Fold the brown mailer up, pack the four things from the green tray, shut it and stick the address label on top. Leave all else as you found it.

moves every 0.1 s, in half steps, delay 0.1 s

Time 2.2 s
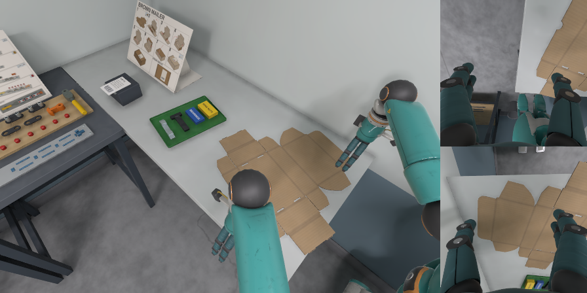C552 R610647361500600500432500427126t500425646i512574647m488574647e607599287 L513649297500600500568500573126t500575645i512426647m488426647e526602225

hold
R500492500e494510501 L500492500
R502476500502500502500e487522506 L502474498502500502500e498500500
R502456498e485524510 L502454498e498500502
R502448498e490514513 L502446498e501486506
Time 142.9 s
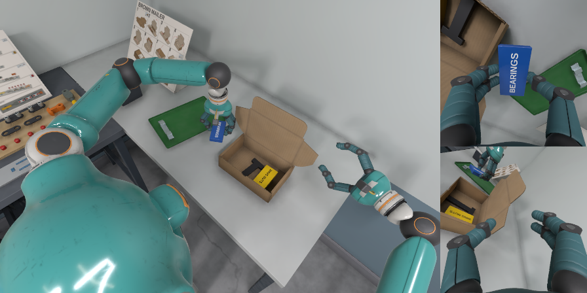C552 R581629342454516587549423540060t500461646i512538647m488538647e565642233 L503656386501600503403500526041t500529645i512471646m488471647e436610406

L593506435500550500500
L601512448500548500500
L587512463500538498500
L564508474500526498500
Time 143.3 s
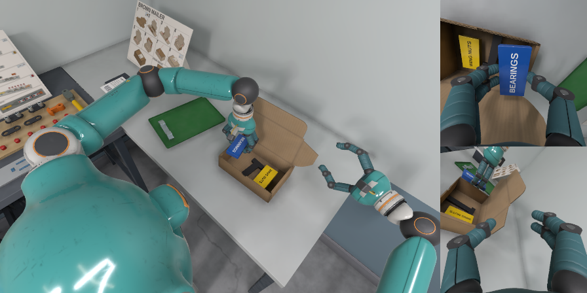C552 R581629342454516587549423540060t500461646i512538647m488538647e565642233 L524657372501600503419499559041t500529645i512471646m488471647e456611395

L534504488500514498500
hold
hold
hold
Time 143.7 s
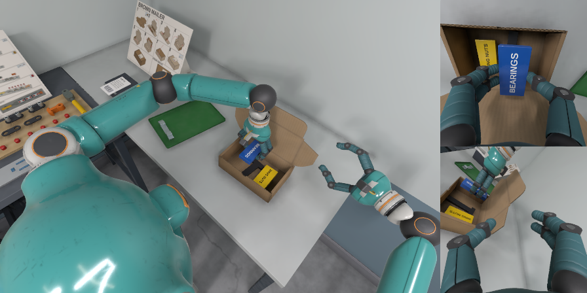C552 R581629342454516587549423540060t500461646i512538647m488538647e565642233 L530658370502600503425500566041t500529645i512471646m488471647e459611392

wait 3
L500498500
hold
hold
L500536500e498512502
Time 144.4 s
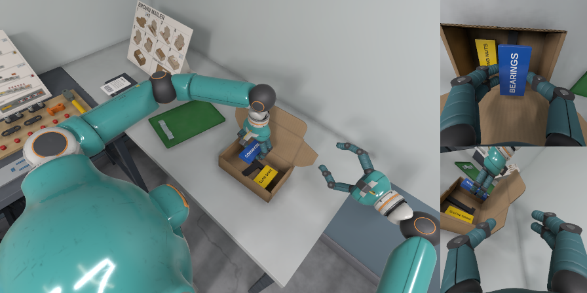C552 R581629342454516587549423540060t500461646i512538647m488538647e565642233 L530658370503600503425500566041t500529645i512471646m488471647e459611392

L500572500e496532503
L498582502e496542501
L500568500e498536500
L500550500
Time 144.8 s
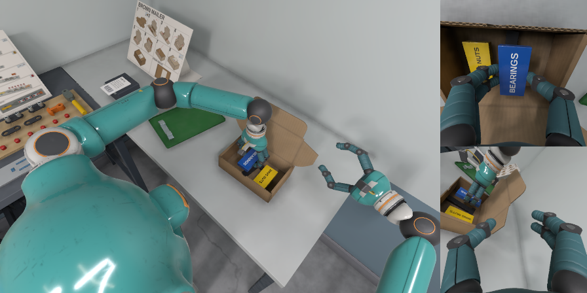C552 R581629342454516587549423540060t500461646i512538647m488538647e565642233 L530674370503600503425500566041t500529645i512471646m488471647e458618392

L500538500t500488497m500510498
L502520500t500490498i500508498m500509498
L500514500t500493499i500506499m500506499
Lt500497500i500502500m500502500
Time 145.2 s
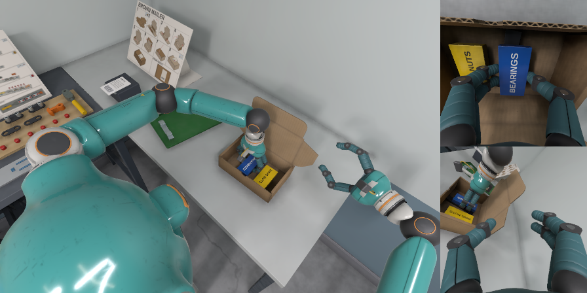C552 R581629342454516587549423540060t500461646i512538647m488538647e565642233 L530680370503600503425500566042t500529646i512471646m488471647e458622392

Lt500500499i500499500m500499500
Lt500501499i500498500m500498500
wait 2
Lt500502500i500497500m500498500
hold
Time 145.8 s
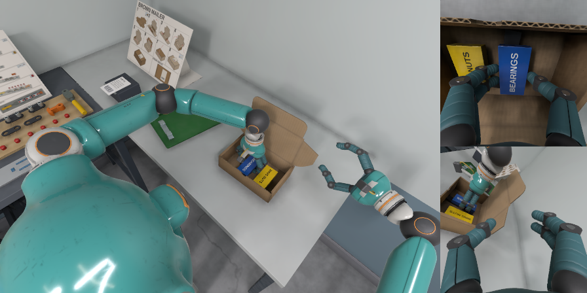C552 R581629342454516587549423540060t500461646i512538647m488538647e565642233 L530680370503600503425500566049t500532645i512466647m488467647e458622392

Lt500503501i500499500
hold
L500498500t500503500i500499500m500498500
L500486500
L500468500
L500448500
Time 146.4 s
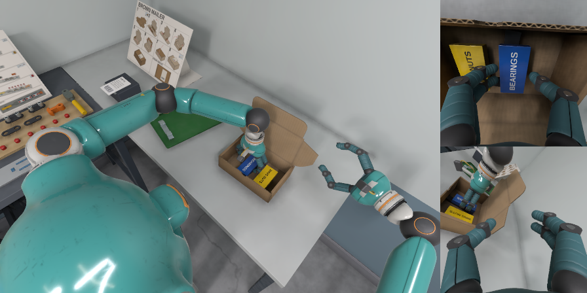C552 R581629342454516587549423540060t500461646i512538647m488538647e565642233 L530677370503600503425500566053t500536645i512466647m488466647e458620392

L498432502t500501500i500499500m500499500
L485424508500502502500
L468428516500504502500t500504500i500496500m500497500
L444448531498506500500t500503500m500497500
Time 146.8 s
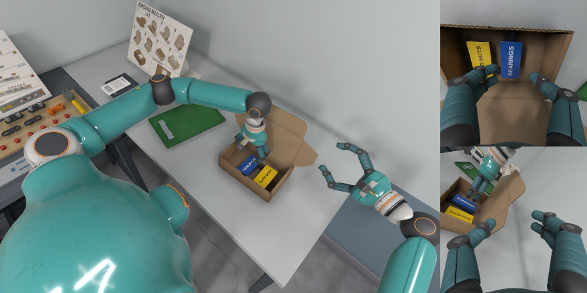C552 R581629342454516587549423540060t500461646i512538647m488538647e565642233 L527661372502600503426500567055t500537645i512465647m488465647e456613395

L424470545498506500500t500504500i500496500m500496500e428484547
L415480550500506502500t500504500i500496500m500496500e419488548
L413482548500508502500t500504500i500496500m500496500e416490542
L415496548498508504500t500504500i500495500m500495500
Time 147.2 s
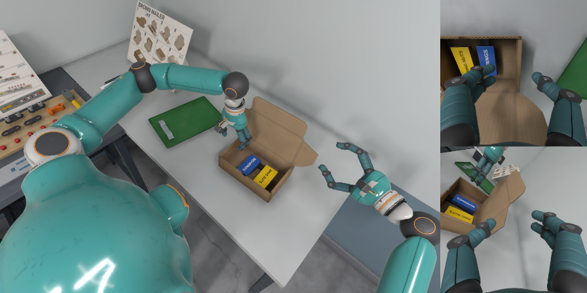C552 R581630342454516587549423540060t500461646i512538647m488538647e565642233 L508656382502600502429500571064t500541645i512460647m488460647e438610405

L417502548500508502500t500503500
L413516548500508502500t500505500i500495500m500495500
L415520550498508502500
L415522550498508502500t500505500i500495500m500495500
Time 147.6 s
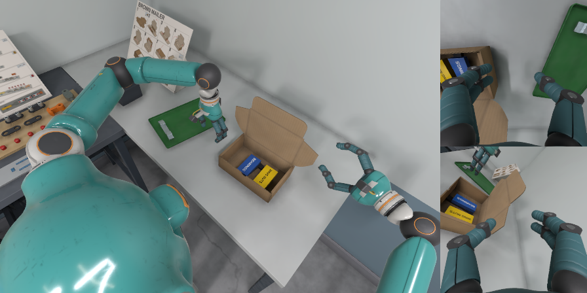C552 R581629342454516587549423540060t500461646i512538647m488538647e565642233 L489658392502600501434500575074t500546645i512455647m488455647e418611410

L415522548500508502500
L415522548500506502500t500505500i500495500m500494500
L415520550500506502500m500496500
L413514550500508500500t500506500i500494500m500494500e403478488
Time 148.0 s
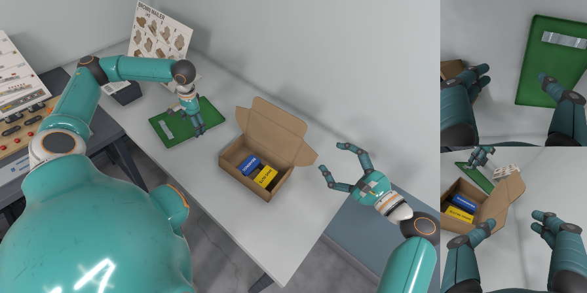C552 R581629342454516587549423540060t500461646i512538647m488538647e565642233 L470663403501600501438500579084t500551645i512450647m488450647e396610410

L413508550500508500500t500503500i500497500m500497500e408470480
L413506550500508502500t500505500i500494500m500495500e416470475
L415504548500508502500t500503500i500497500m500498500
L433506538498506502500t500504500i500495500m500496500
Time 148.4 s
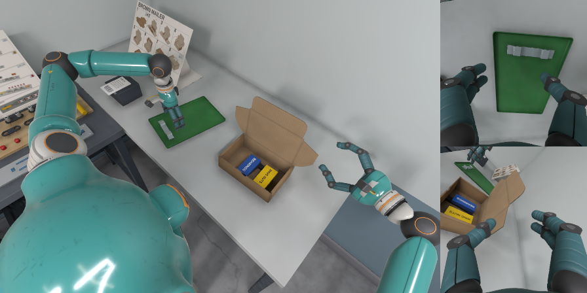C552 R581629342454516587549423540060t500461646i512538647m488538647e565642233 L451664414500600500443500583094t500556645i512445647m488445647e377604405

L452500528500504500500t500503500i500497500
L476500515
hold
hold
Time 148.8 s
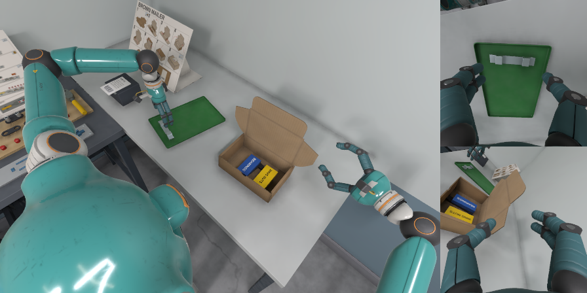C552 R581629342454516587549423540060t500461646i512538647m488538647e565642233 L444664417500600500445500584099t500559645i512442647m488443647e371601402

hold
hold
L500540496500502500500
L503578492500504500500
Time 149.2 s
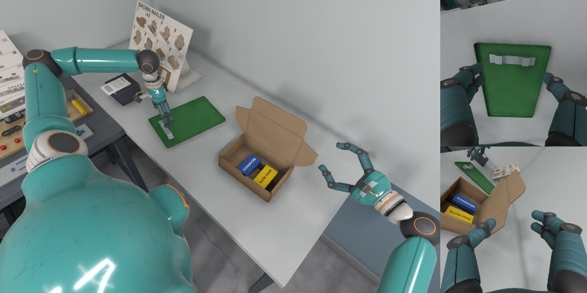C552 R581629342454516587549422540060t500461646i512538647m488538647e565642233 L444668417500600500445500584100t500559645i512442647m488443647e372602403

L501578494500504500500
L500554498500502500500
L500540498
L500532500t500497500i500503500m500502500
